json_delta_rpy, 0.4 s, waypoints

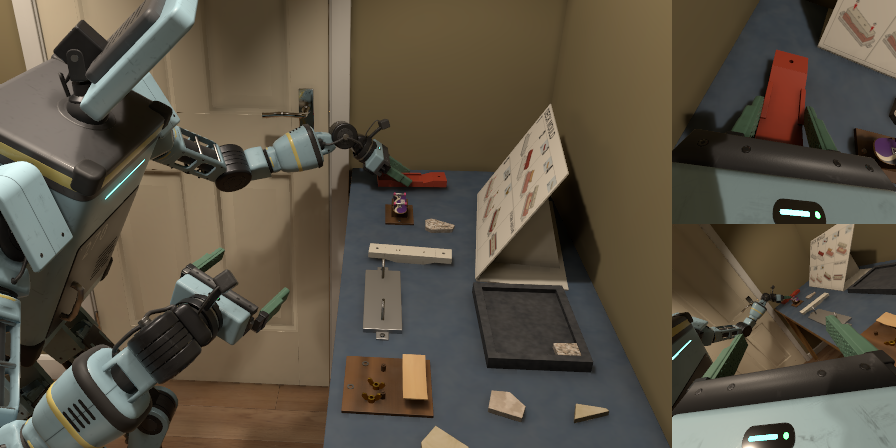R 455 -221 1088, 27 96 -7, 90 -28 -34, 110. L 647 641 881, 81 12 -57, 15 -99 0, 56. Base. Camera 721 -1080 1662, -13 87 -48, 99 15 0

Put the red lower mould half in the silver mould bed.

{"right": {"position": {"x": -0.4, "y": -0.4, "z": 0.1}}, "left": {"position": {"x": 0.0, "y": -0.3, "z": 65.8}, "rotation": {"roll": 0.3, "pitch": -0.4, "yaw": 0.0}, "grip": 0.45}}
